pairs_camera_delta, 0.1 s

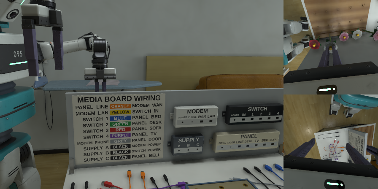R -271 -75 667, -2 97 23, 13 -23 97, 128. L -174 54 997, 2 100 8, 98 -3 18, 13. Base. Camera 538, 2 -97 -23

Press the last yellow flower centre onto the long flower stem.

R: position x=+1 y=+0 z=+0 rotation rx=+0.0 ry=+0.0 rz=+0.1 | L: position x=-2 y=-1 z=+2 rotation rx=+0.6 ry=-0.1 rz=+0.4 grip=-1 | base forward=+0 left=+0 turn_left=+0.0
